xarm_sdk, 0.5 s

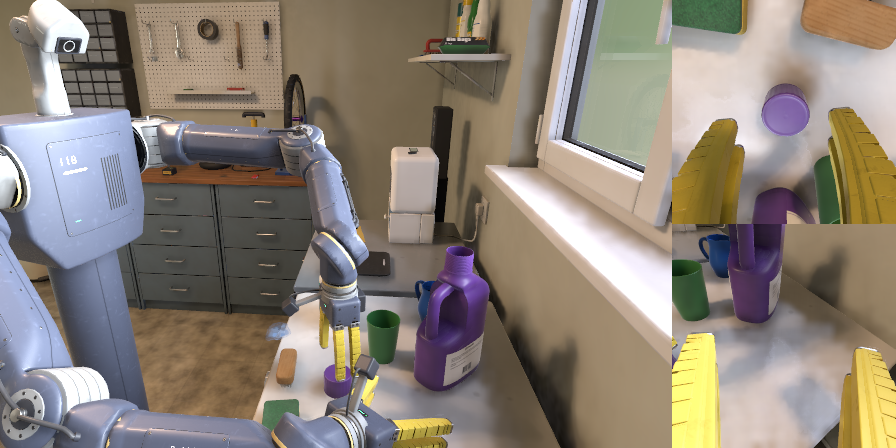R 825 -124 107, 39 86 -34, 91 -41 0, 110. L 668 -13 76, -1 0 -100, -62 78 0, 80. Camera 899 -653 620, -32 88 -36, 94 35 0
right.set_servo_cartesian([824.9, -124.0, 106.5, 179.8, -70.1, 66.0])
right.set_gripper_position(849)
left.set_servo_cartesian([667.9, -12.6, 75.7, 179.8, -0.2, -141.6])
left.set_gripper_position(620)

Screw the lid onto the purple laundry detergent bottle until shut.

right.set_servo_cartesian([824.9, -123.3, 106.9, 179.8, -70.0, 65.9])
left.set_servo_cartesian([666.8, -11.6, 43.6, 179.9, -0.2, -141.6])
left.set_gripper_position(617)
